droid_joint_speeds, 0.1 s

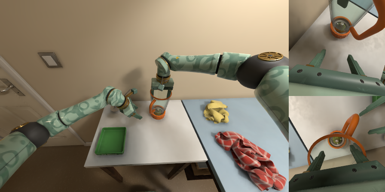R joints 105 20 -109 75 -105 93 -152, 552 -117 161, 0 0 -100, 6 100 0, 80. L joints 62 28 -68 96 -134 76 -33, 506 19 85, 18 -52 -84, -95 -33 -1, 70. Torso joints 367. Base. Camera 139 -4 550, 74 -4 -67, -5 -100 0

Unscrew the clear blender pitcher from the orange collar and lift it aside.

[0.00, -0.01, -0.01, -0.04, 0.04, 0.01, -0.23, 0.00, 0.00, 0.00, 0.00, 0.00, 0.00, 0.00, 0.00, 0.37, 0.000, 0.000, 0.000, 0.00]
